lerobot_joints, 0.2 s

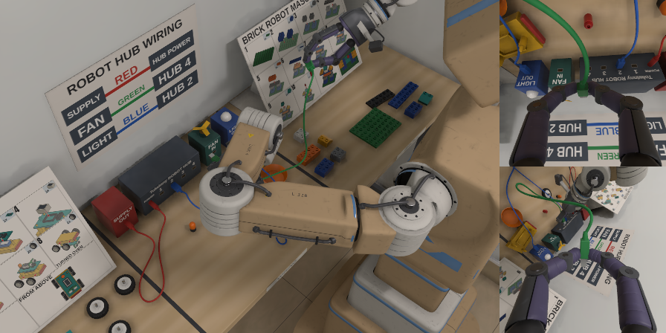R joints 121 26 -84 120 -50 -6 137, 390 38 386, 41 72 -55, 30 47 83, 5, tips 0 -9 145, 0 13 146. L joints 95 39 -99 114 -67 -36 65, 502 231 131, 62 -5 -78, 8 100 0, 8, tips 0 13 145, 0 -12 146. Torso joints 487. Base. Camera -92 805 1152, 40 -47 -78, -76 -65 -1
{"right_j1.pos": 120.8, "right_j2.pos": 25.9, "right_j3.pos": -83.7, "right_j4.pos": 120.1, "right_j5.pos": -49.5, "right_j6.pos": -5.9, "right_j7.pos": 136.9, "right_grip.pos": 4, "right_thumb_x.pos": 0.0, "right_thumb_y.pos": -9.3, "right_thumb_z.pos": 144.9, "right_index_x.pos": 0.0, "right_index_y.pos": 12.6, "right_index_z.pos": 145.6, "left_j1.pos": 95.0, "left_j2.pos": 39.2, "left_j3.pos": -99.0, "left_j4.pos": 114.2, "left_j5.pos": -67.5, "left_j6.pos": -36.1, "left_j7.pos": 64.8, "left_grip.pos": 7, "left_thumb_x.pos": 0.0, "left_thumb_y.pos": 12.5, "left_thumb_z.pos": 145.2, "left_index_x.pos": 0.0, "left_index_y.pos": -12.3, "left_index_z.pos": 145.9, "t1.pos": 486.5, "forward.pos": 0.0, "left.pos": 0.0, "turn_left.pos": 0.0}

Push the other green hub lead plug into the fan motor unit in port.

{"right_j1.pos": 120.6, "right_j2.pos": 26.0, "right_j3.pos": -83.8, "right_j4.pos": 120.0, "right_j5.pos": -49.4, "right_j6.pos": -6.0, "right_j7.pos": 136.6, "right_grip.pos": 0, "right_thumb_x.pos": 0.0, "right_thumb_y.pos": 12.8, "right_thumb_z.pos": 132.0, "right_index_x.pos": 0.0, "right_index_y.pos": -21.7, "right_index_z.pos": 124.9, "left_j1.pos": 95.9, "left_j2.pos": 38.8, "left_j3.pos": -100.3, "left_j4.pos": 114.2, "left_j5.pos": -66.8, "left_j6.pos": -35.9, "left_j7.pos": 65.4, "left_grip.pos": 0, "left_thumb_x.pos": 0.0, "left_thumb_y.pos": -10.6, "left_thumb_z.pos": 133.1, "left_index_x.pos": 0.0, "left_index_y.pos": 22.6, "left_index_z.pos": 123.9, "t1.pos": 487.3, "forward.pos": 0.0, "left.pos": -0.1, "turn_left.pos": 0.0}
